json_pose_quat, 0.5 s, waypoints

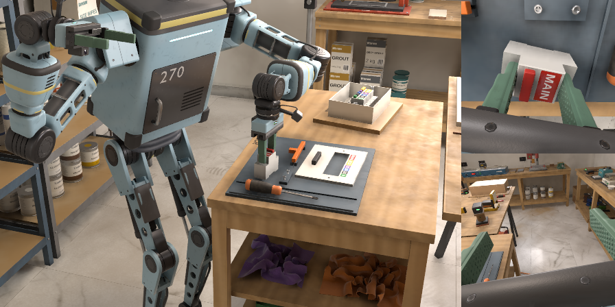R 372 -436 1333, 91 40 -7, 41 -90 15, 110. L 427 14 917, 1 -1 -100, 22 -97 1, 44. Base. Camera 1457 -1217 1678, -62 65 -43, 73 69 -1
{"right": {"position": [0.372, -0.436, 1.333], "rotation": [0.091, -0.701, -0.204, -0.677], "gripper": 0.110}, "left": {"position": [0.427, 0.014, 0.917], "rotation": [0.007, 0.994, 0.113, 0.002], "gripper": 0.044}, "base": [0.000, 0.000, 0.000]}

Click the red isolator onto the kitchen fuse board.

{"right": {"position": [0.372, -0.435, 1.333]}, "left": {"position": [0.425, 0.020, 0.992], "rotation": [0.006, 0.993, 0.121, 0.002], "gripper": 0.034}, "base": [0.000, 0.000, -0.001]}
